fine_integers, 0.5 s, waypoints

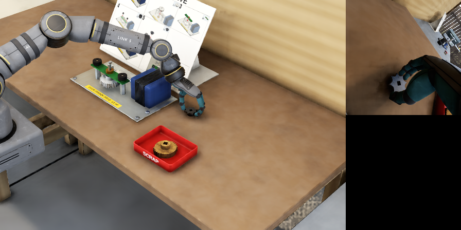R 595 -276 21, 0 0 -100, 29 -96 0, 38, tips 13 14 104, 20 65 105, 5 64 105. Base. Camera -466 -1299 1058, 56 58 -58, 73 -68 2
59535,-27597,2065,-31055,-4577,3,3792,1252,1393,10439,1978,6472,10517,530,6418,10501,0,0,0

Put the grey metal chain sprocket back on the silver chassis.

58803,-26916,10065,-31058,-4578,3,2324,1377,2659,10241,1890,5724,10397,530,5932,10408,-12,26,0
